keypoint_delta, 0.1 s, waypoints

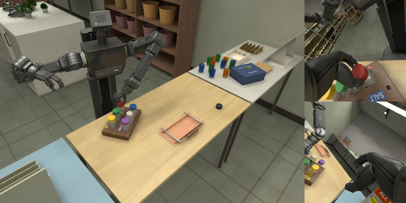R -470 617 894, 47 87 -18, 81 -50 -31, 55, tips 12 6 104, 20 73 105, 5 73 105, -8 34 55, -18 33 50. L -193 860 1084, -1 100 0, 99 1 -11, 37, tips 13 -13 105, 20 -63 106, 5 -62 105, -8 -36 47, -18 -35 43. Base. Camera 970, 1 61 79, 100 -2 0

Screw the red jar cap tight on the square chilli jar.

R501500501502497498495503500t500500500i500500500m500501500r500500499l500500500 L501501499481500486522501516t501489499i499506499m500504499r500500500l501501500 B500500500
